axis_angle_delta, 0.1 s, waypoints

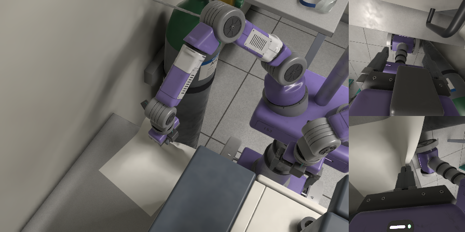R 383 -401 82, -17 3 -98, -97 18 17, 2. L 362 -12 222, 0 0 -100, 0 -100 0, 94. Camera 917 -142 1213, -47 -21 -85, -49 87 6

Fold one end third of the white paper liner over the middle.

right position: 2.0 -0.3 -0.4; rotation: 0.17 0.98 -0.08 6.2; gripper: 0.5
left position: 0.1 0.0 0.0
